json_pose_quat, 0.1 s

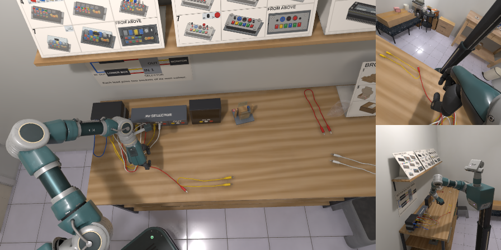R 275 -426 205, 1 -29 -96, -84 52 -16, 11, tips 18 28 106, 18 66 108, 7 43 75, -10 40 66, -21 39 60. Base. Camera -161 -434 1276, 38 -18 -91, -61 -79 -10
{"arm": {"position": [0.275, -0.426, 0.205], "rotation": [0.068, 0.471, -0.869, 0.132], "gripper": 0.011, "thumb": [0.018, 0.028, 0.106], "index": [0.018, 0.066, 0.108], "middle": [0.007, 0.043, 0.075], "ring": [-0.010, 0.040, 0.066], "little": [-0.021, 0.039, 0.060]}, "base": [0.000, 0.000, 0.000]}

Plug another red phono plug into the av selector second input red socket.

{"arm": {"position": [0.231, -0.436, 0.201], "rotation": [0.092, 0.355, -0.925, 0.096], "index": [0.017, 0.066, 0.108], "middle": [0.007, 0.043, 0.074], "ring": [-0.010, 0.041, 0.065], "little": [-0.021, 0.039, 0.059]}}
